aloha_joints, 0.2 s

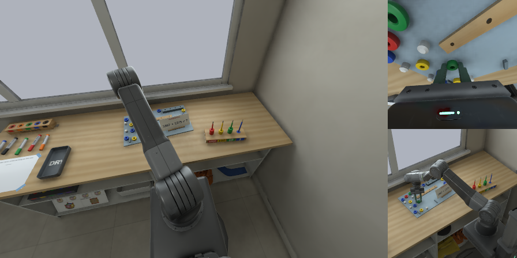R joints -20 75 45 17 79 39, 633 218 25, -39 17 -91, -41 -91 1, 28. Torso joints 485. Base. Head -11 49. Camera -91 -14 764, 64 -13 -76, -20 -98 0
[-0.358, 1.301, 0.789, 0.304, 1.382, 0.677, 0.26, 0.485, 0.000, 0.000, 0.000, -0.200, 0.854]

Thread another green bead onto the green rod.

[-0.358, 1.295, 0.792, 0.304, 1.385, 0.678, 0.00, 0.485, 0.000, 0.000, 0.000, -0.200, 0.854]
